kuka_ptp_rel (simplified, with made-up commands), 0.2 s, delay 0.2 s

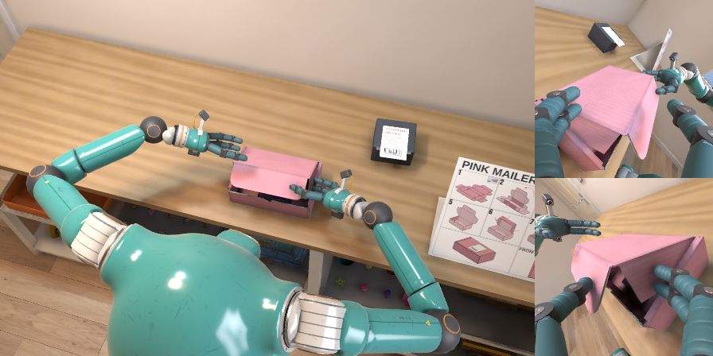R joints 34 56 -31 115 97 -37 88, 450 -70 134, 29 88 -37, 67 -46 -58, 75, tips 0 -47 145, 12 45 146, -12 45 147. L joints 35 68 -26 115 116 -38 80, 462 132 183, 31 -88 -36, -65 -47 60, 106, tips 0 63 145, 12 -60 147, -12 -61 146. Torso joints 468. Base. Camera -322 -329 1459, 48 23 -84, 38 -92 -4

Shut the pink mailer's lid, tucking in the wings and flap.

R: PTP_REL {A1 0.04, A2 -0.05, A3 -0.03, A4 -0.08, A5 0.00, A6 -0.03, A7 -0.01}
R: GRIP(73.0)
L: PTP_REL {A1 8.95, A2 -8.93, A3 -3.12, A4 -16.59, A5 2.61, A6 -11.87, A7 -7.96}
L: GRIP(105.7)
